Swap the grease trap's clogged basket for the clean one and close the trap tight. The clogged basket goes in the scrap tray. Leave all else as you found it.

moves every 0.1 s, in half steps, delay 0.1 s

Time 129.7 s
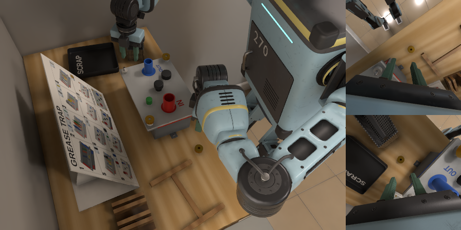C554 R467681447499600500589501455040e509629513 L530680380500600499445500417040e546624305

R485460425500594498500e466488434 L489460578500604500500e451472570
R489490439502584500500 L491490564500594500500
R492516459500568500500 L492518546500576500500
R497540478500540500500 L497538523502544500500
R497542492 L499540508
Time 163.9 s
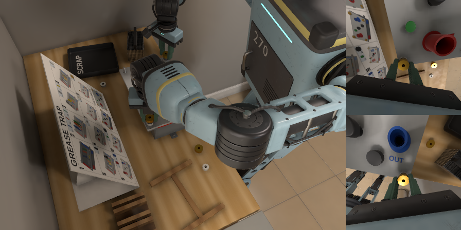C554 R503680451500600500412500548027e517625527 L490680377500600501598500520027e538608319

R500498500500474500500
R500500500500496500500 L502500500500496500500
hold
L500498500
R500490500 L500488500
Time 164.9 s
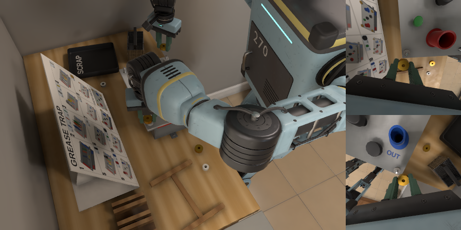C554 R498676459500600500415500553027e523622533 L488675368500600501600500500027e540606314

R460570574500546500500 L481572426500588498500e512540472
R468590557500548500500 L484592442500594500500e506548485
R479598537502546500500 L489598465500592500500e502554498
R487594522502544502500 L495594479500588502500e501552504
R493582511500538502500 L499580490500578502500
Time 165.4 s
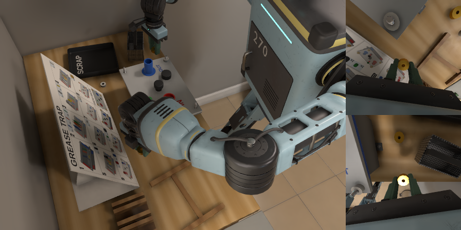C554 R491699473500600500445500583027e529627538 L484698354501600500568500426027e542619310

R499572506500532500500 L499570494500566500500
R500552502500520500500 L500552500500540500500
R500534500 L500534502
R500522500 L500522500
R500516500 L500516500
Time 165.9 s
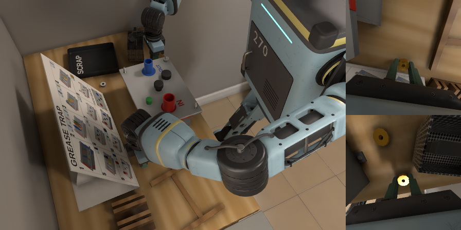C554 R490712474500600500459500591027e529632536 L484711353500600500542500409027e542627312

R500508500 L500508500
hold
hold
R500502498500500500513 L500502500500500500513
Re496494501
hold
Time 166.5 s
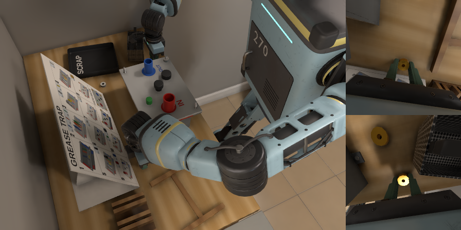C554 R490713474500600500459500591039e528632536 L484712353500600500542500409034e542628313

R500498500
R500496500 L500494500
R500484500 L502484500
R500466500500504500500 L500466500500502500500
R502446498500528500500 L500438502500516500500e501458490
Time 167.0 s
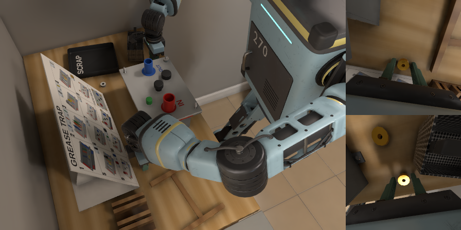C554 R490711474500600500459500591040e528630537 L484710353500600500542500409040e542626311

R505430493500558500500 L501418504500532500500e501446490
R510418484500580500500 L502402512500546500500
R514414474500594500500 L505398521500552500500
R519422463500596500500 L509404533500554498500
R524434456500594500500 L512416543500552498500
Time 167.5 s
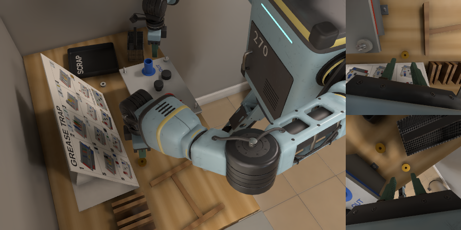C554 R493690469499600500522500598040e528626537 L485686357500600500507500400040e542612310

R527446452500594498500 L514432555500550500500e491462520
R529456445500594498500 L517456562500550500500e486470528
R528468443502590500500e463498465 L518480566500550498500
R529484447502584500500 L514510557500546500500
R524502456500574500500 L510534541500540500500
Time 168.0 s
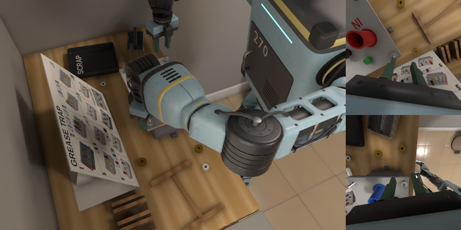C554 R500678456500600500588500548040e520625529 L489673373500600500460500408040e539607317

R514524474500546500500 L507550521500524500500
R505536489 L503544508
R500534500 L500534502
R500524502 L500522500
R500514500 L500512500
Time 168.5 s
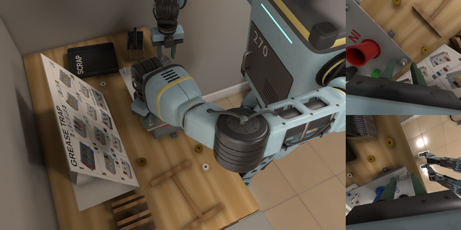C554 R503684451500600500597500522040e518630527 L490684377500600500447500415040e537613319

hold
hold
hold
R500500502500500500478 L500500500500500500478
hold
R500500500
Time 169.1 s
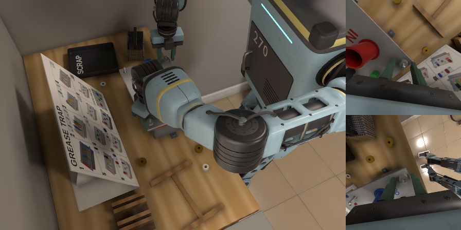C554 R503686451500600500597500523027e518630527 L490685377500600500447500415028e537613319

hold
R500484500 L500484500
R500456500500500500496 L500456500500500500496
R494450515500516500500 L503444492500510500500
R484472543500546500500 L513456476500526498500
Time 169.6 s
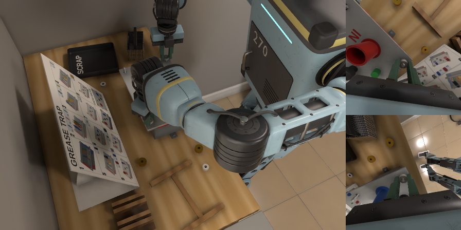C554 R503680451499600500598501521020e519627528 L490679377500600500447500415020e538609318

R474508572500574498500 L524488458500540498500e522486456
R465540594500592500500 L536526438500550500500e532504439
R462562602500604500500 L541560432500558500500e535526436
R464572600500610502500 L538584438500562500500e533540449
R465576594500612502500 L528592454500562498500e523544466
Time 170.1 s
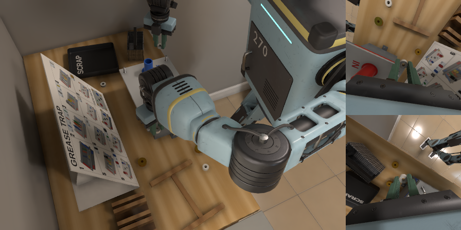C554 R495688473500600500584500446020e533626542 L498684363500600500416500446020e546613304

R469576583500608502500 L518592469500560498500e514544484
R477574568500598500500 L511584480500554500500e507542493
R482566547500584500500 L505570489500548502500e502534502
R490558528502562500500 L503558495500534500500e499528506
R495540511 L500540498500516500500
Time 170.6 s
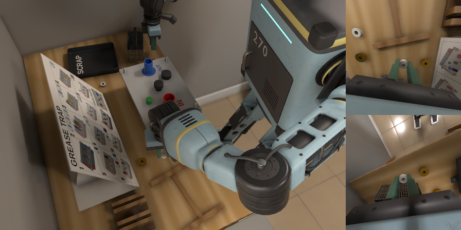C554 R488707491501600500510500400020e538628544 L502706356500600499400500493020e548623302

R500526502500506502500 L500526500
R502518498 L500520500
R500512498 L500512500
hold
hold
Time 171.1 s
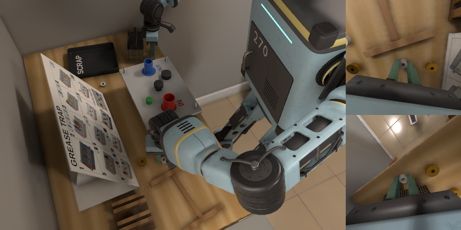C554 R488713492500600500503500400020e538629544 L502712356500600500400500497020e547626303

hold
R500500500500500500520 L500500500500500500526
hold
hold
hold
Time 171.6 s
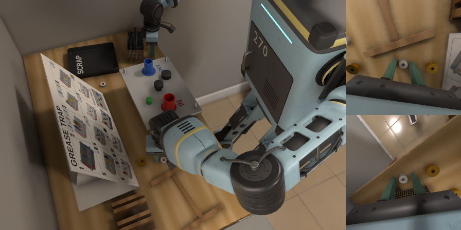C554 R488713492500600500503500400040e538629544 L502712356500600500400500497046e547626303

hold
hold
R500488500 L500488500
R500464500 L500464500
R495444497500498500500 L499432504500498500500
R492436489500494498500 L498402514500492500500e499446494
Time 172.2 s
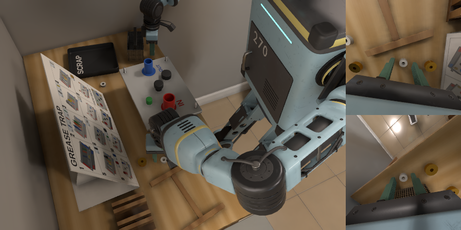C554 R488708492499600500503500400040e538627545 L502707356500600500400500497046e548622302

R485432480500490498500 L499388533500488500500e491438507
R476428471500488500500 L494384553500488500500e481438525
R469426466500488500500 L493394578500486498500e470446545
R469428464500486500500e464490477 L492408596500484498500e461454564
R468430462500486500500e462488473 L490424611500482500500e457462581
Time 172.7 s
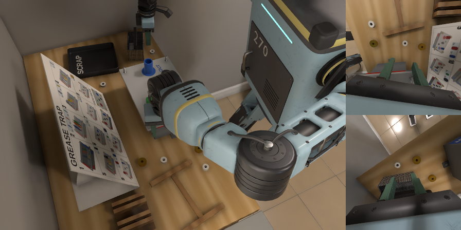C554 R482689485500600500513500401040e533625541 L501678370500600500401500485046e542607310

R468434462500486500500 L489436621500482500500e459470595
R469440464500484500500 L489452621500482500500e462478602
R471446468500484498500 L490468615500482500500e470486599
R476454471500484498500 L492482600500482500500e479494590
R478458473500484500500 L494492584500484500500e485498577
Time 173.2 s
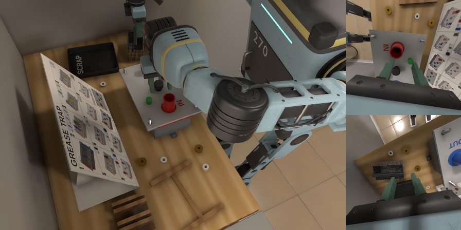C554 R474672475500600500527500404040e523622533 L498664401500600499405500469046e533601336

R480464477500486502500 L495500563500486502500e490502560
R485472482500488500500 L496508541502488502500e494506539
R488476486500488500500 L497506523502492502500
R492486489500490500500 L499508508
R495490491500492500500 L498502502500500500500
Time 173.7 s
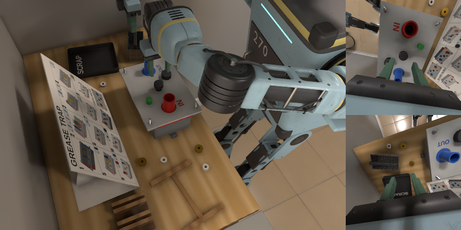C554 R470664470500600500539500408040e518621529 L497665414500600500409500459046e531602346

hold
hold
hold
hold
L500518500
L500536500
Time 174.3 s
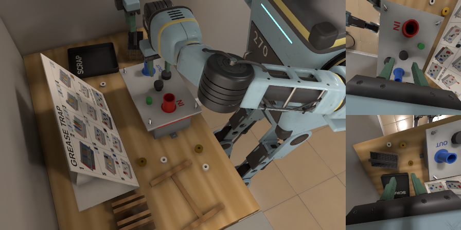C554 R469663469500600500541500409040e518620528 L496665414500600500409500459046e531603346

L498552500
L498558500
L498556500
L500546498
L500534498
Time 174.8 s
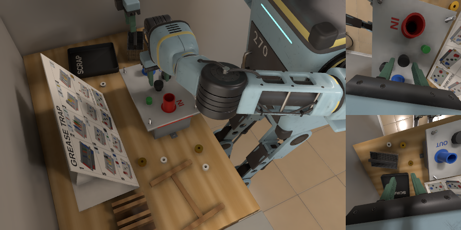C554 R469663469500600500541500409040e518620528 L496679414500600500409500459046e530611347

L500524500
L500514500e501500504
hold
hold
R500502500
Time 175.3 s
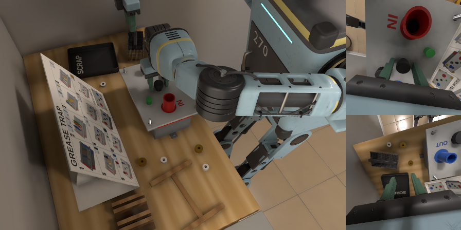C554 R469663469500600500541500409040e518620528 L496683414500600500409500459046e531612347

hold
hold
hold
R500500500500500500492 L500500500500500500478
hold
hold
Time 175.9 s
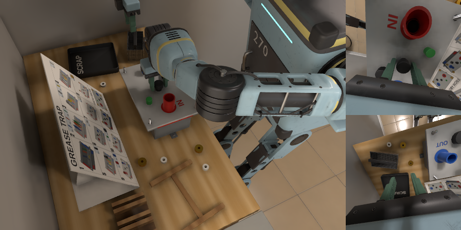C554 R469663469500600500541500409032e518620528 L496683414500600500409500459033e530612347

hold
L500494500
L500480500
L500462500
L500446500
R507500489 L508444483
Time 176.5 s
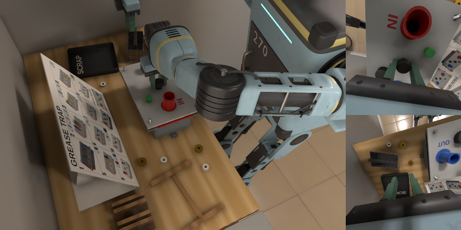C554 R469663469500600500541500409032e518620528 L496679414500600500409500459033e531609347

R516502469 L521456452
R528504439 L534476424e514474417
R542504409 L540488409e521480406
R551504392 L541490405e529484405
R556504385 L543492405e535488406
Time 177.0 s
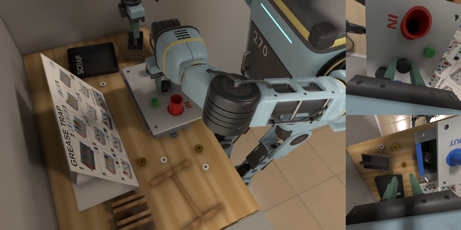C554 R476664454500600500541500409032e512622519 L503671397500600500409499459033e535603326

R558506381 L543496405e541490407
R557508379 L543498405e546494411
R557504379 L541496405e552494414
R559506378 L543498405e559496415
R556506385 L543498405e565498418
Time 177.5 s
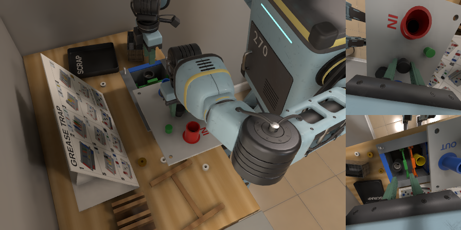C554 R492665422500600501541500409032e501625495 L515670372500600500409500459033e549601301

R549504394e480482404 L543498405e572500423
R542502409e488474417 L540496409e575502429
R536502428e494488430 L538498416500498498500e576504437
R529506445e498500446 L536500424e571506447
R519502461 L529498437e563504459
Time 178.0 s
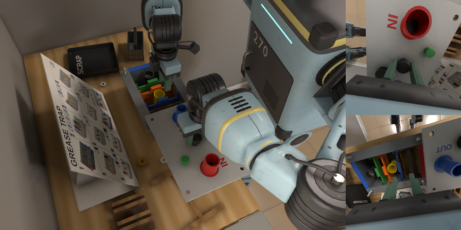C554 R504667398500600501541500409032e498622473 L526671348500600500409500458033e569603283

R511500476 L521498452e550504471
L515498465e536504481
R500500500 L509498480e521502489
Le507500495
L500496498
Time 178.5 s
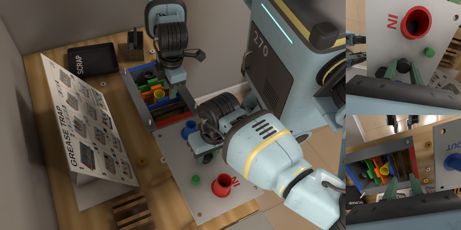C554 R506667393500600500541500409032e498622470 L531671337500600500409500458033e577604278

L500494500
hold
hold
hold
R500518502
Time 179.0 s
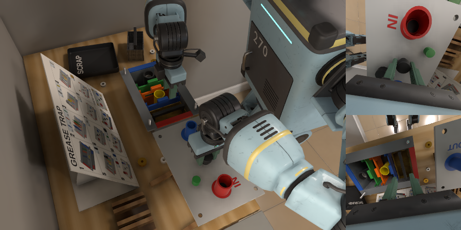C554 R506667393500600500541500409032e498622470 L531671337500600500409500458033e577603278

R500538502
R500562502
R500574502
R501580504
R500574502
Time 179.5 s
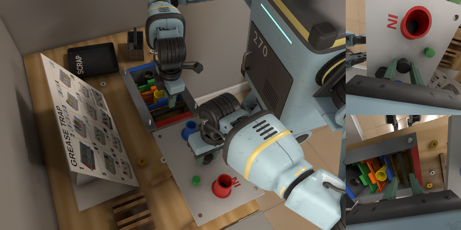C554 R506683394500600500541500409032e500631471 L531671337500600500409500458033e577603278

R500562502500498500500
R500548500
R500536500
R502526500
R500514500
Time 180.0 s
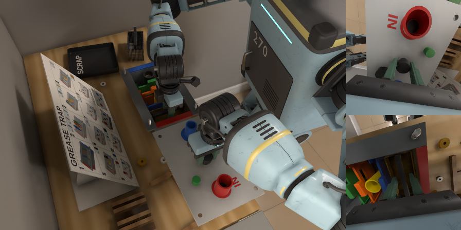C554 R506695394500600500542500409032e501637471 L531671337500600500409500458033e577603278

hold
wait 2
R500498502500500502474
hold
R500500500500500500500
hold
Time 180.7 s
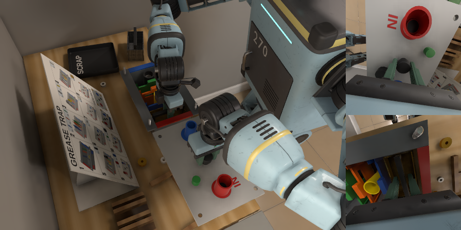C554 R506696394500600500542500409012e501638471 L531671337500600500409500458033e577603278

hold
hold
R502490500
R502474500
R500448500e492468501
R500422500e490454499
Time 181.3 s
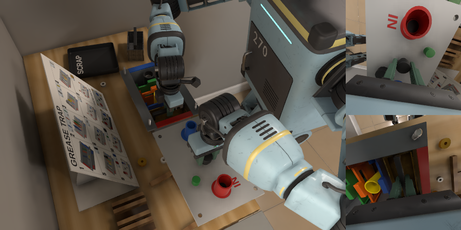C554 R506692394500600500542500409011e500635471 L531671337500600500409500458033e577603278

R500402500e490450499
R502392498e492446497
R484404516500494500500e492450515
R456430549498484500500e495462549
R432458578500476500500e499476577
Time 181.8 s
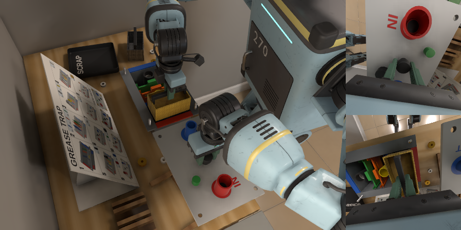C554 R503668396500600500545500411011e498622475 L531671337500600500409500458033e577603278

R419466595500472500500e504480586
R415472599500468500500e510482587
R415478599500464500500e516486581
R415482597500460500500e518486572
R413486599500458500500e519488564
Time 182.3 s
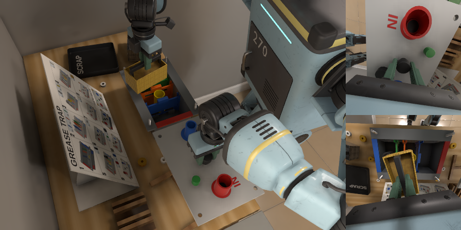C554 R481661422500600500569500428011e501618497 L531671337500600500409500458033e578603278

R413492601500456500500e518492556
R412496602500456502500e517494548
R413502599500456502500e515496536
R415508599500454502500e512498527
R415520597500454502500e508502517
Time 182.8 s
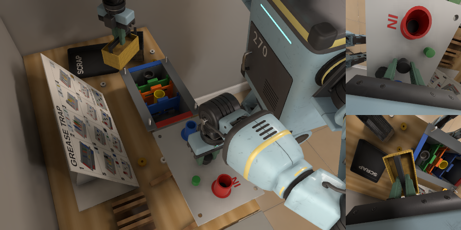C554 R457660449500600500592500461011e506617509 L531671337500600500409500458033e578603278

R419536595500456500500e503508506
R425546583500458500500e499512496
R439558567500460502500e496518488
R458568548500460502500e496524486
R474566528500464502500e496524486
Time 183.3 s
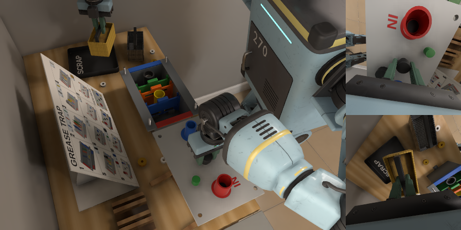C554 R438672471500600500600500499011e506621508 L531671337500600500409500458033e578603278

R488556512500468500500e496522488
R496542503500470500500e497518492
R500522500500480502500e498510498
R500508500e500502498
R502502500500498500500e500500498
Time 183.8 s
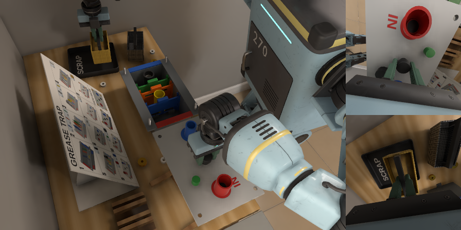C554 R435684474500600500597500524011e505625507 L531671337500600500409500458033e577603278

hold
hold
hold
hold
hold
R497512507500496500500
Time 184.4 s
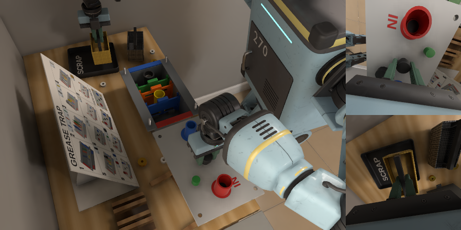C554 R435685474500600500597500524011e505625507 L531671337500600500409500458033e577603278

R495530511500494500500
R497542508500496500500
R499540504
R500532500
R502522500
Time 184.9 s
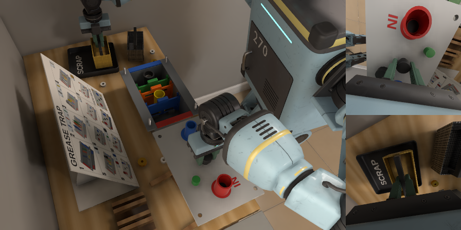C554 R434694475500600500596500527011e505629505 L531671337500600500409500458033e577603278

R502510500
hold
hold
R500504500500500500521
hold
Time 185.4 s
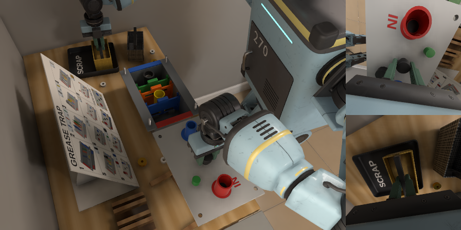C554 R434696475499600500596501527017e505630505 L531671337500600500409500458033e577603278

hold
hold
R500492502
R500468502
R504442501
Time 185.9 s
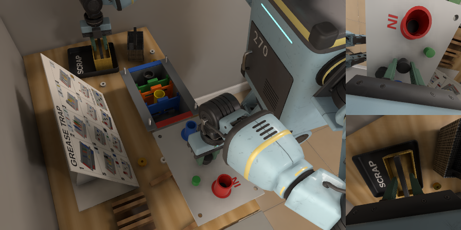C554 R434694475500600500596500527032e505629505 L531671337500600500409500458033e577603278

R530442512500504500500
R561458528500508498500e535478578
R585474540500510498500e552482596
R593482543500512500500e562486594
R591488542500512500500
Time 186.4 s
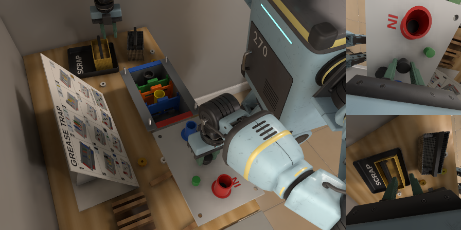C554 R450683483499600500598501520032e516624525 L531671337500600500409500458033e577603278

R580492535500512498500
R567496529500514498500
R552496523500514498500
R539498517500510498500
R528500512500508498500
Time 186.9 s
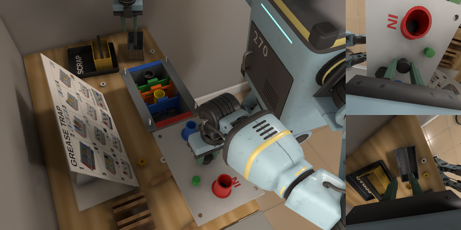C554 R467682490500600500600500509032e528622538 L531671337500600500409500458033e577603278

hold
R504500501500502500500
hold
hold
hold
R501528508500498500500
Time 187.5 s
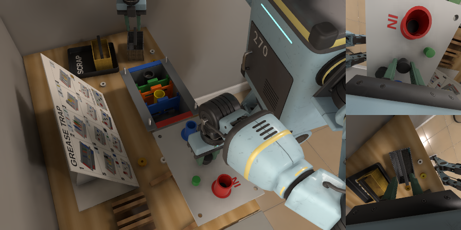C554 R469682491500600500600500507032e529622539 L531671337500600500409500458033e577603278

R502556514
R504562512500498500500
R501548504
R500536500
R500526500
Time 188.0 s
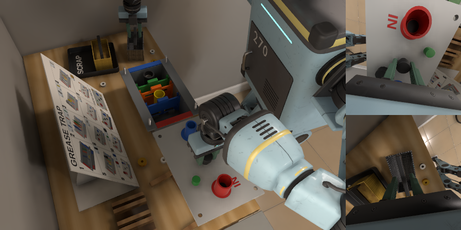C554 R469693493500600500600500508032e530625539 L531671337500600500409500458033e577603278

R500514500
hold
hold
hold
R500500500500500500474
hold
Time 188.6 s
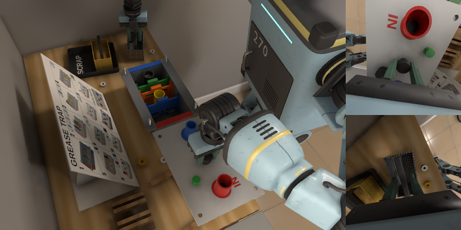C554 R469697493500600500600500508032e529626538 L531671337500600500409500458033e577603278

hold
hold
hold
hold
R500488500
R500470500
